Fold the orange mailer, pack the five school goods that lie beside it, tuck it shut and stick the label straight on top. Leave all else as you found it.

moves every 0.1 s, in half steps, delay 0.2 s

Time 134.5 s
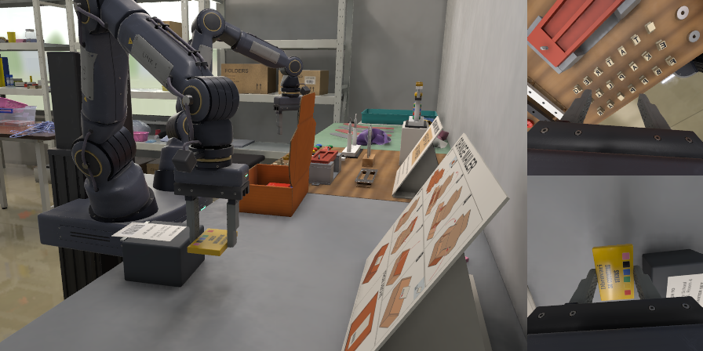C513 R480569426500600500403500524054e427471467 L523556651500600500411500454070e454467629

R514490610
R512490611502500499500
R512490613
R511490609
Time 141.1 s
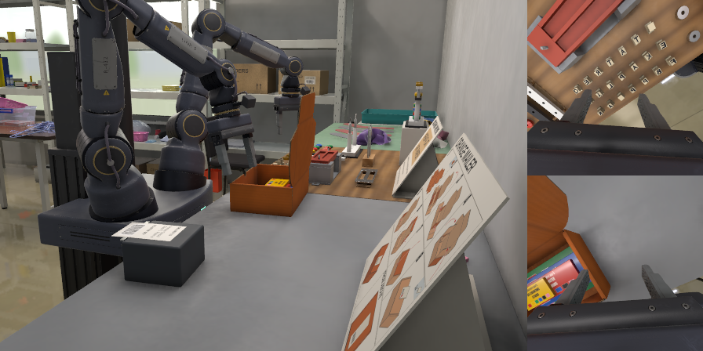C513 R485560516524596487438505422080e419463485 L523556651500600500411500454070e454467629

R491498435491464493500
R520500435490468491500
R558502438491478486500
R588504445490488485500
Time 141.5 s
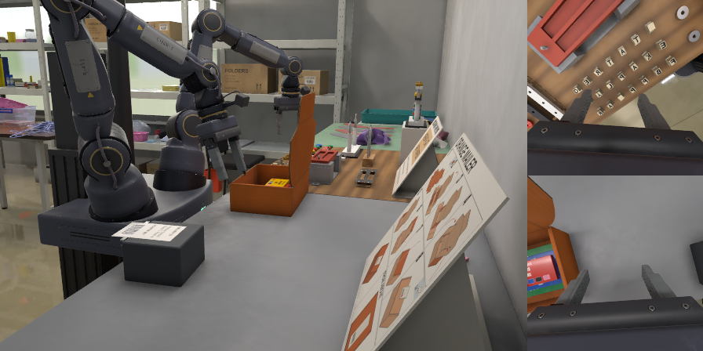C513 R483559502532594488461502408080e406464477 L523556651500600500411500454070e454467629

R602506453491494482500
R605508461494498483500
R608508464496500482500
R608506464495502481500
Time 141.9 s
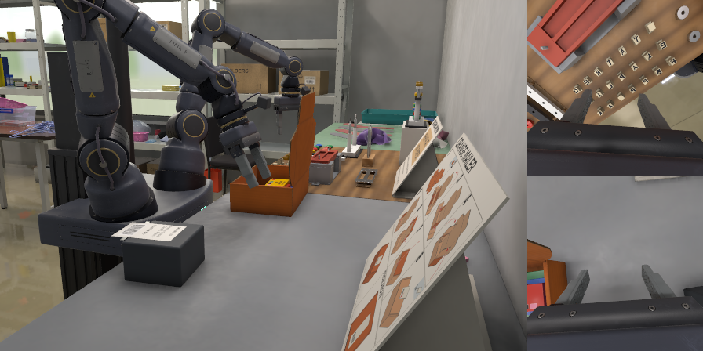C513 R501561491543589486469500405080e413464478 L523556651500600500411500454070e454467629

R606506464495502481500
R608506464495500481500
R606506464496500482500
R606506464496504482500
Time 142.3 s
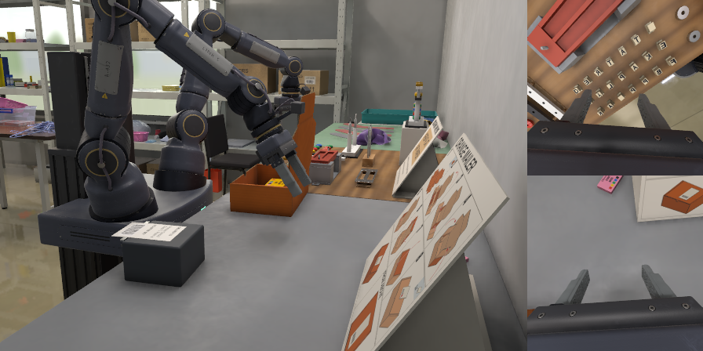C513 R524563483553583482469500405080e430466482 L523556651500600500411500454070e454467629

R608508464494508485500
R605510467496512489500
R603514468499518492500
R603518468500524496500
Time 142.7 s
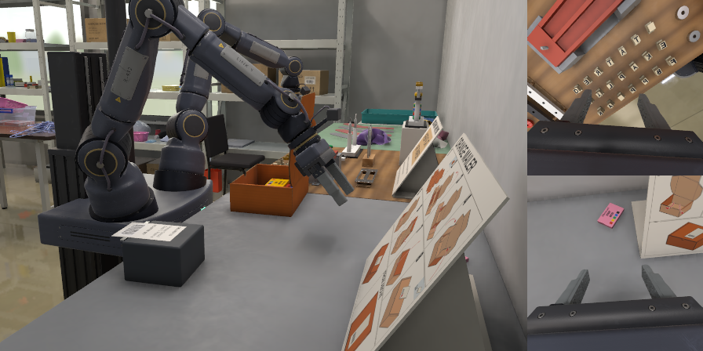C513 R547565476561576477466499406080e446471485 L523556651500600500411501454070e454467629

R601520468499528498500
R603520468499530498500
R602520470501528497500
R595518473501526497500
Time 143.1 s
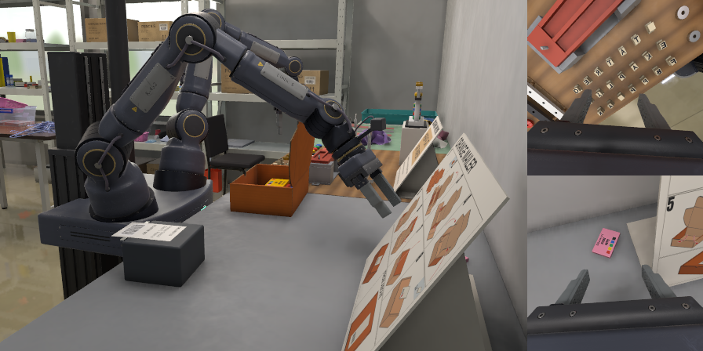C513 R568569468557575466450499413080e465483488 L523556651500600500411501454070e454467629

R581518476499524498500
R568514483499520498500
R549510488501516497500
R523506493
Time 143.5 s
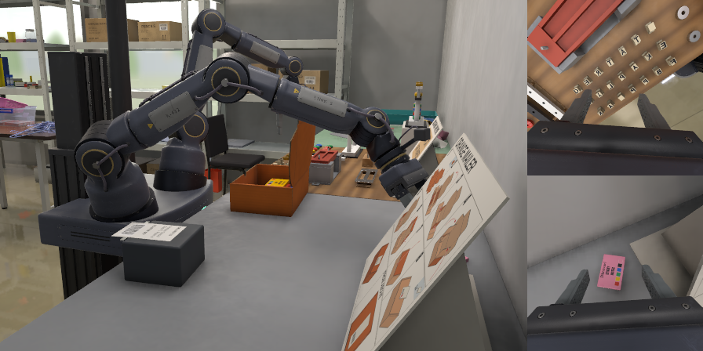C513 R587573462550574456435499424080e481503490 L523556651500600500411500454070e454467629

hold
hold
hold
hold
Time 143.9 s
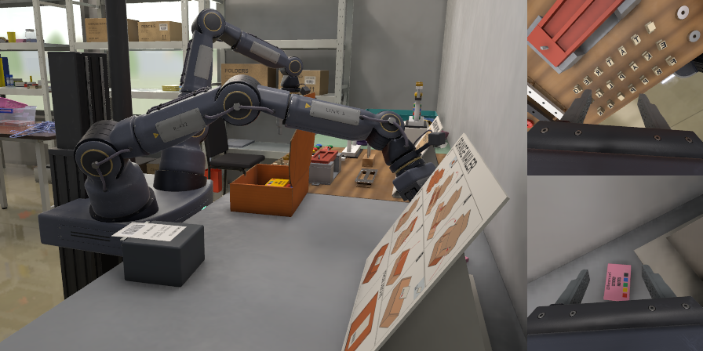C513 R592574461549574454431500427080e487515491 L523556651500600500411500454070e454467629

R495518498500510500500
R494540496500518500500
R495556498500516500500
R497558497
R495548498500504500500
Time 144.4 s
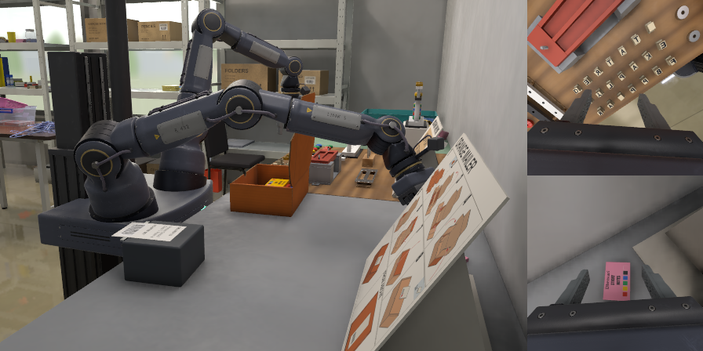C513 R592578461546574451427500432080e488519493 L523556651500600500411500454070e454467629

R497530497
R497514499
hold
hold
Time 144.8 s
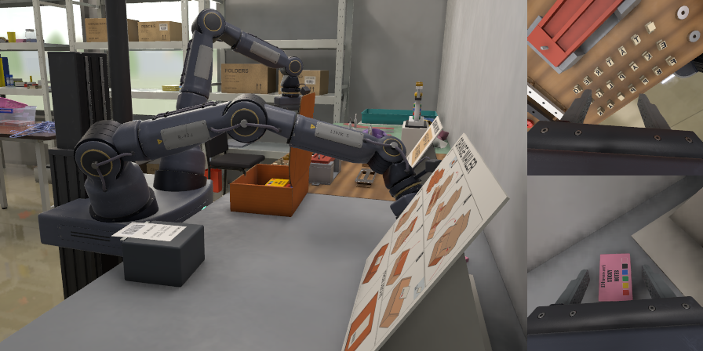C513 R592589460543574449424500435080e490525494 L523556651500600500411500454070e454467629

R498498501500500500463
hold
hold
hold
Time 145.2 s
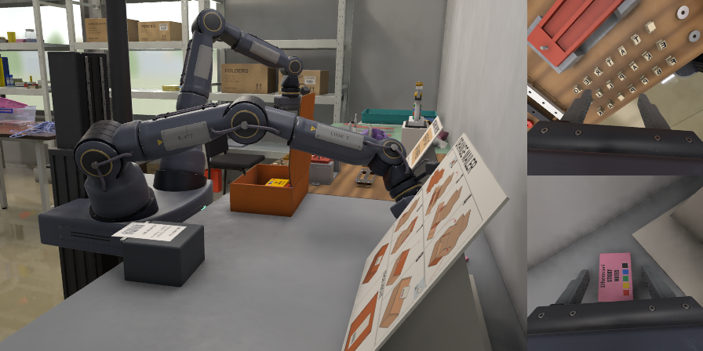C513 R592589460543574449424500435080e490526494 L523556651500600500411500454070e454467629

hold
hold
hold
hold
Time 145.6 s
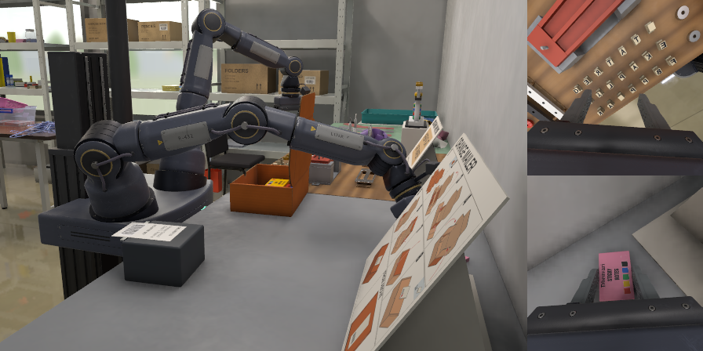C513 R592589460543574449424500435050e490526494 L523556651500600500411500454070e454467629

R496494500
R496468500500500500490
R497446499
R497456499
hold
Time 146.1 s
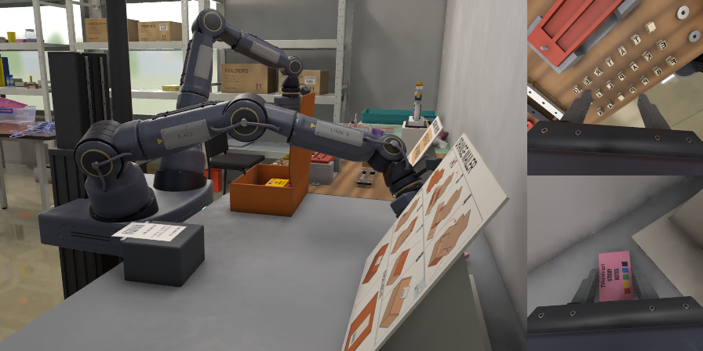C513 R592585460543574449424500435050e490524494 L523556651500600500411500454070e454467629

hold
hold
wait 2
R476470505500492500500
R452444514500482500500e452384482
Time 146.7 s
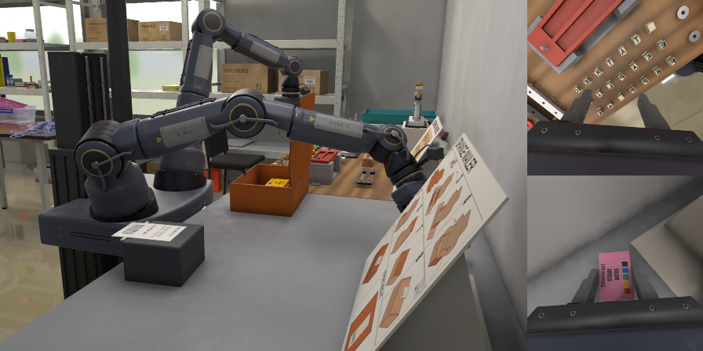C513 R592582460543574449424500435050e489522494 L523556651500600500411500454070e454467629

R427442523501476497500e434366478
R417468529502472499500e430384484
R409482530501470502500e427400487
R402482530501468502500
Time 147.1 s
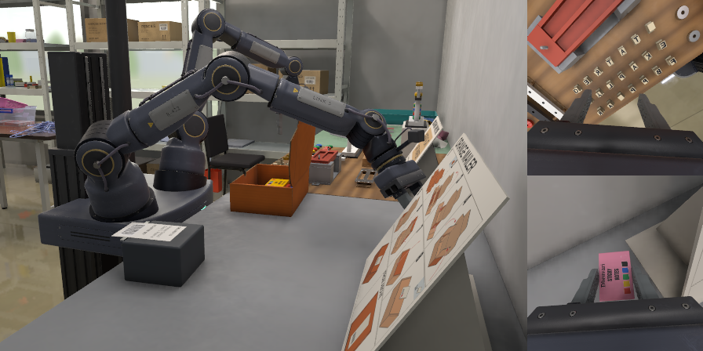C513 R581573464551574455433500426050e481503492 L523556651500600500411500454070e454467629

R397484532501466502500
R395484533501466502500
R396484535501470502500
R396484535501476502500
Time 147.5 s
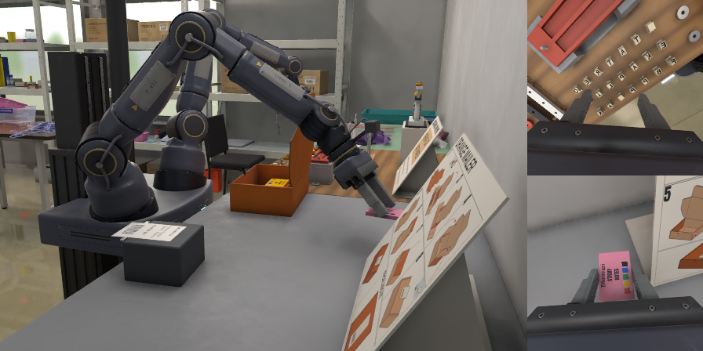C513 R561569471560574468453500412050e464482489 L523556651500600500411500454070e454467629

R397486532499484503500
R394488531498490501500
R394490531500496500500e422464519
R393490534
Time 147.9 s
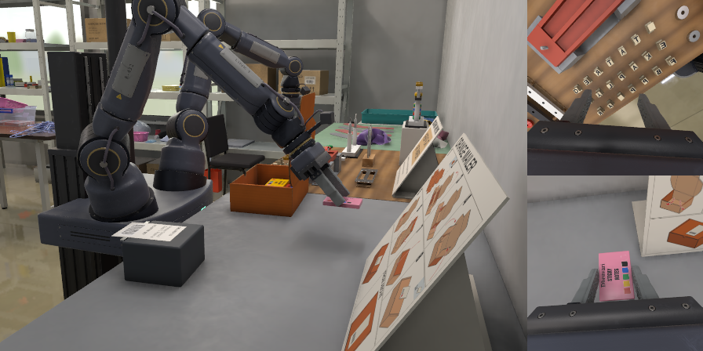C513 R540566478564574478468500405050e446470490 L523556651500600500411500454070e454467629

R394492531
R396492530
R396490530
R398490530
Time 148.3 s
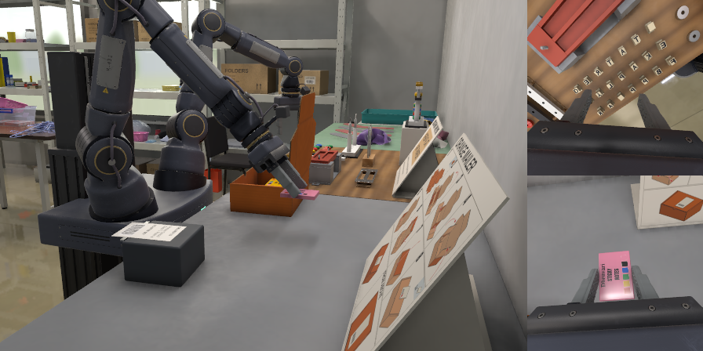C513 R517564486564574480469500405050e429463492 L523556651500600500411500454070e454467629

R399490532
R399490538
R422492555498500501500
R455494579498498501500
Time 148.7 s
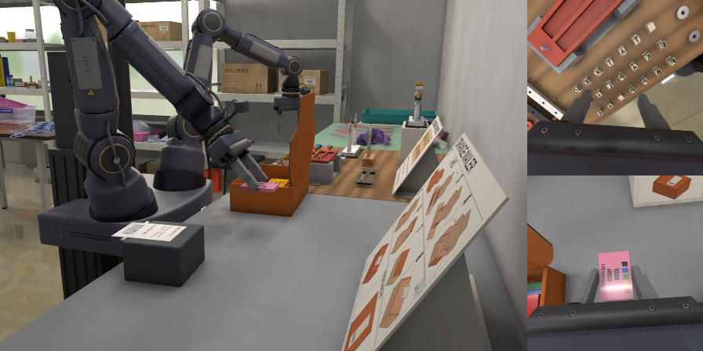C513 R496562493564574480469501405050e410463483 L523556651500600500411500454070e454467629

R493498595
R522500603501498502500
R538500601
R542500600500496500500e552494594
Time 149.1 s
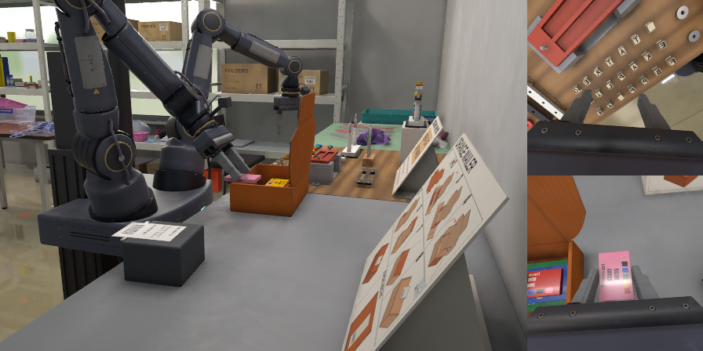C513 R489561510564574480470500405050e408462484 L523556651500600500411501454070e454467629

R542502600
R540502600501496497500
R538512595502496499500
R534528585
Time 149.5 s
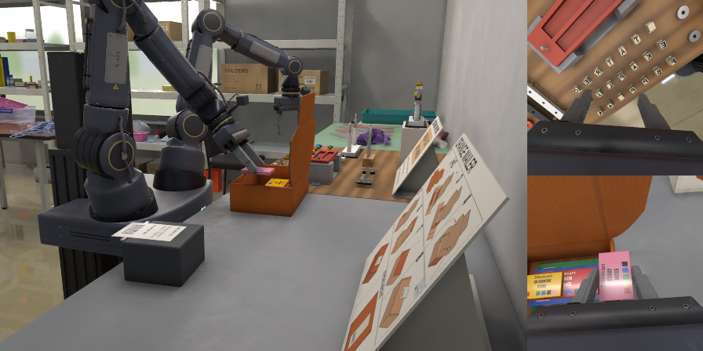C513 R498561532564574481472499404050e420461504 L523556651500600500411501454070e454467629

R524556557
R510584526
R499580503
R496554495500498500500
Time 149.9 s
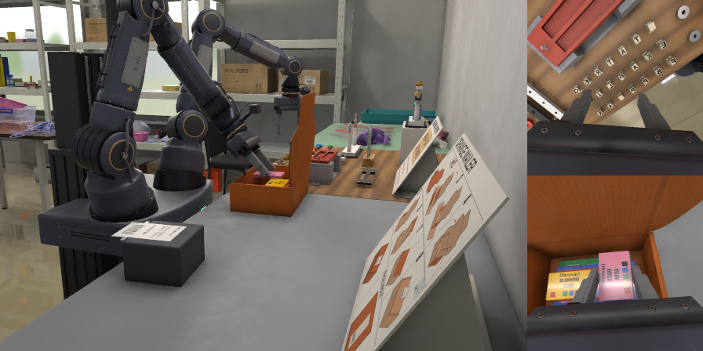C513 R504570547564574482473500404050e430465521 L523556651500600500411500454070e454467629

R497528497
hold
hold
hold
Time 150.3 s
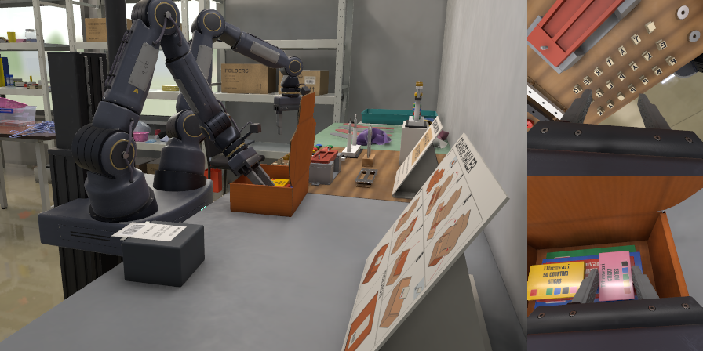C513 R504581547565574482474500404050e434470533 L523556651500600500411500454070e454467629

R497500499500500500513
hold
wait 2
R497498499
hold
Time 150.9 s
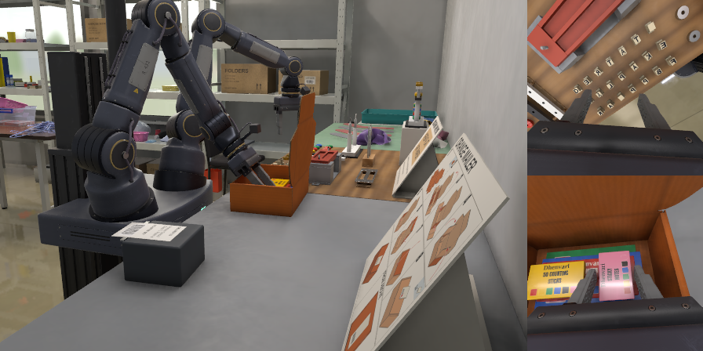C513 R504581547565574482474500404063e434470533 L523556651500600500411500454070e454467629

R497488499
R492452501
R485416499500498500497
R479404491500494504500
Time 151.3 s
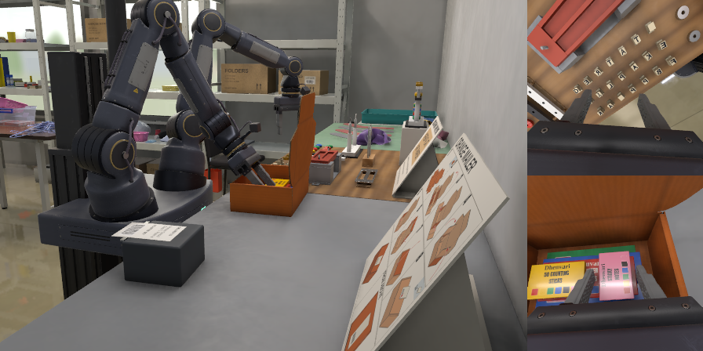C513 R504579547564574482474499404063e434470532 L523556651500600500411500454070e454467629

R480416482498488511500
R482440470498480518500
R484462463498474522500
R482470458498472524500
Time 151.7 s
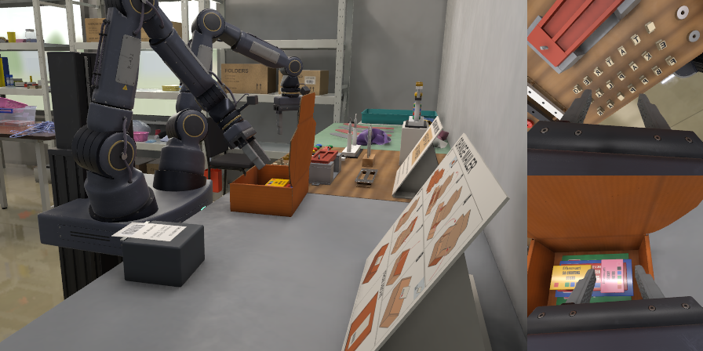C513 R500561545561578486480498402060e426463513 L523556651500600500411500455070e454467629

R483470460498472524500
R482468458498472524500
R480468458496472523500
R480468458496472523500
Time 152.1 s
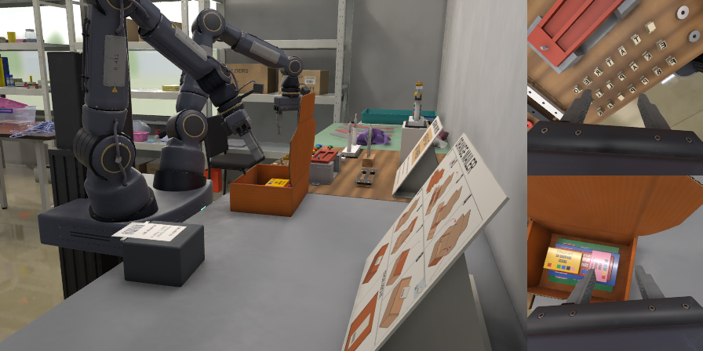C513 R497554537549587496501495400060e421462494 L523556651500600500411500454070e454467629

R480468458498470524500
R480470458498470524500
R479468456498470524500
R480468458496472523500
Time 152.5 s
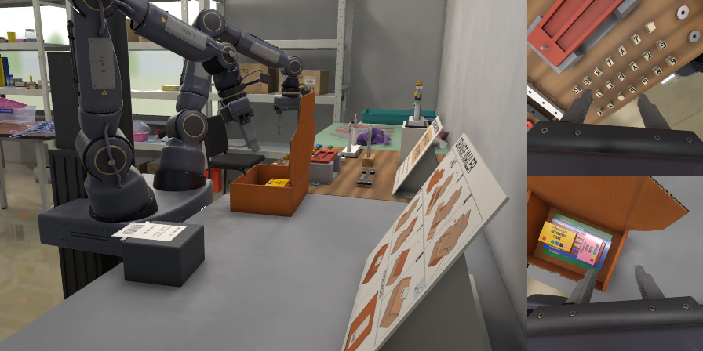C513 R493548528533594504523496403060e416463484 L523556651500600500411500454070e454467629

R481470460497474520500
R486482475499484513500
hold
hold
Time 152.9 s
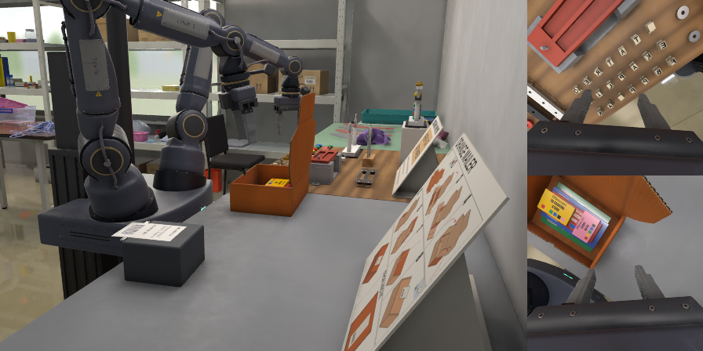C513 R489541520517598507541500409060e413463480 L523556651500600500411500454070e454467629

hold
hold
B499500499
B491503495
B477507488
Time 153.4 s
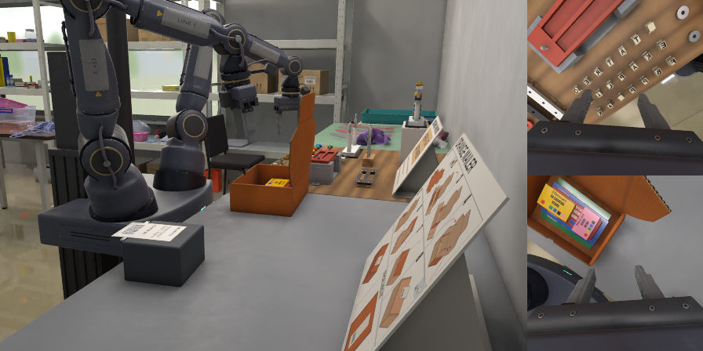C513 R489541519516598507542500409060e413464480 L523556651500600500411500454070e454467629

B462511481
B452515476
B446517473
B447517473
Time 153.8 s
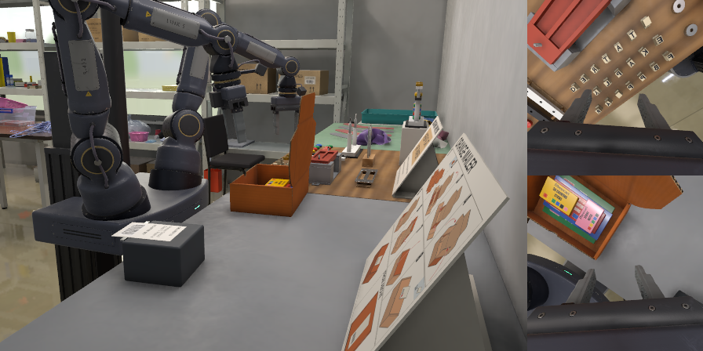C513 R481541522516598507539500408060e403464485 L518556652500600500410500457070e448467632

B454514476
B464511481
B478506488
hold
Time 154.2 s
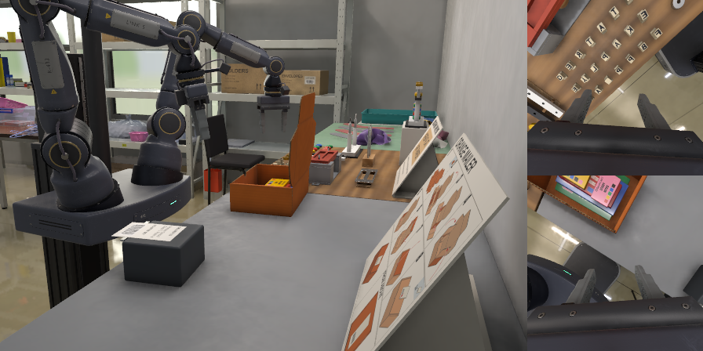C513 R460541530517598505532500405060e380463499 L507556658501600500407501464070e436467643

hold
hold
hold
R496498501
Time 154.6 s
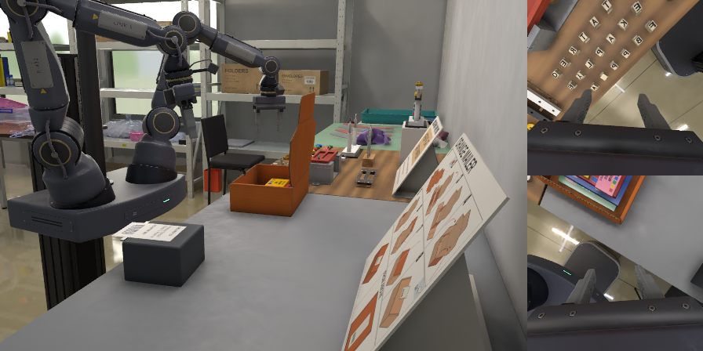C513 R455541532517598505530500405060e374464503 L504556658500600500406501466070e433467645

hold
hold
R527498481505486496500 L516486468500508500490
R554496463511474494500 L532474437501516502500
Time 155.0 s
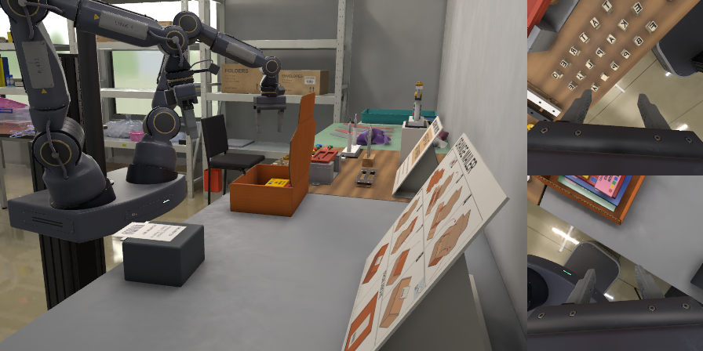C513 R455541532517598505530500405060e374463503 L505556658500600500406500466070e433467645

R569496451514468493500 L542468418500522504500
R568496453514466491500 L541470421500522504500
R567494456513468489500 L540470423499520503500
R567494456514468491500 L540468423499520503500
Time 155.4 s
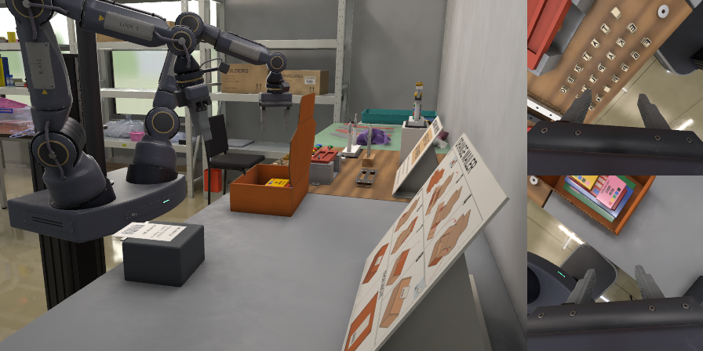C513 R464541526518597514544505410060e379464502 L510552648499600500403499476070e437468645

R565494456514468491500 L540470423499520503500
R566496458514466491500 L540470423501520502500
R565494463514468491500 L540470423501520502500
R567492468514468491500 L540470423499520503500
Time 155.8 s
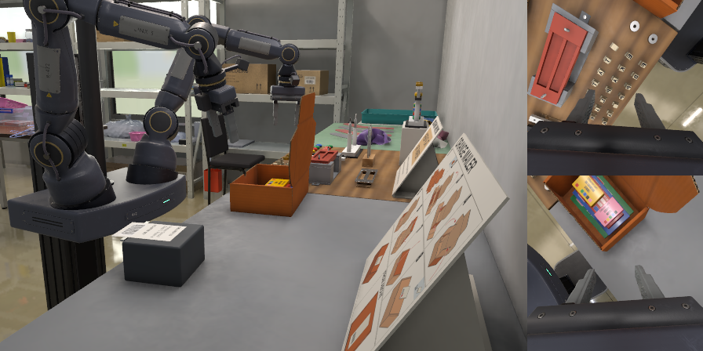C513 R479540516520594528565509424060e391467498 L519546631496600500401496491060e446471644

R572492475511468489500 L540470423499520503500
R576492480511466489500 L539468421499522503500
R574490485514468491500 L540470423499522503500
R572488488514470491500 L538472426499520503500
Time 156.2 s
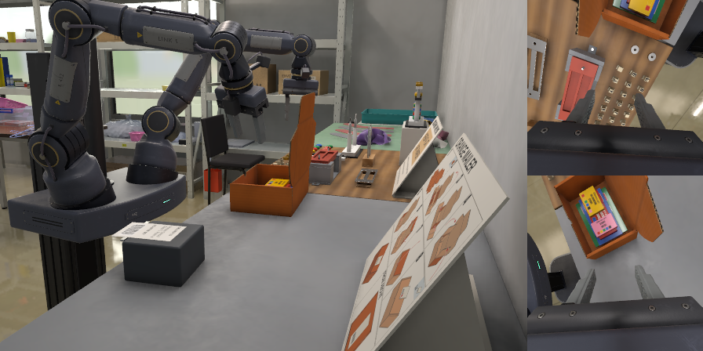C513 R494539509517589542582511443060e407475492 L528540615494600501400494506060e457475640

R562490489512474491500 L533474434501516502500
R554492490511476494500 L528478445501514502500
R544492492509480495500 L523480453500514500500
R526496496505488496500 L512488470
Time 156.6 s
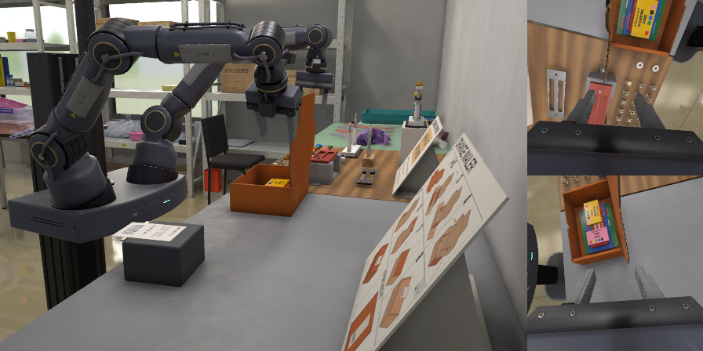C513 R510537506512584553593510464060e425490489 L537534599492600502402492520060e470481631

L502494489
R496496501 L498498501500500500500
hold
L498500501
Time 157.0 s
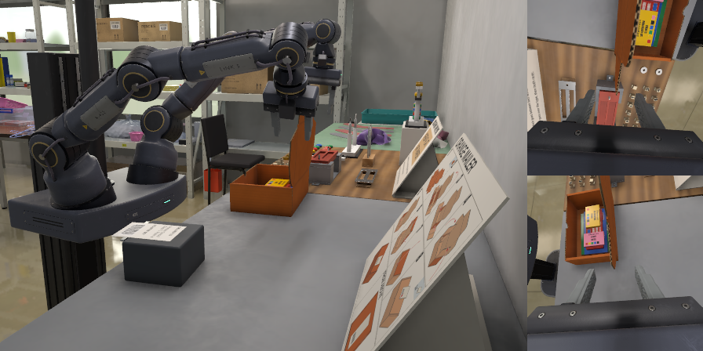C513 R516536505508582557596509474060e436502491 L540531593492600502404492526060e474485625

hold
hold
R496500501 L496498500
hold
hold
